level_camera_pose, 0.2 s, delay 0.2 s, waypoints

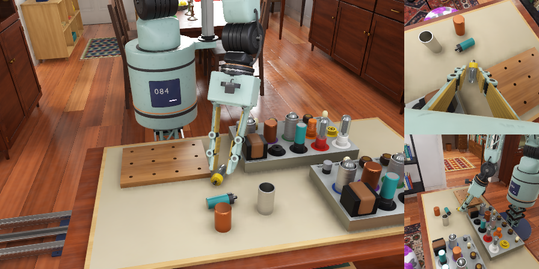R 37 556 769, -18 89 -41, -92 0 40, 36. Base. Camera 617, -2 52 86, 100 3 0
R509639442482589459408500540036 B500500500

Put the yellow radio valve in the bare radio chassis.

R510644442483589458408500539036
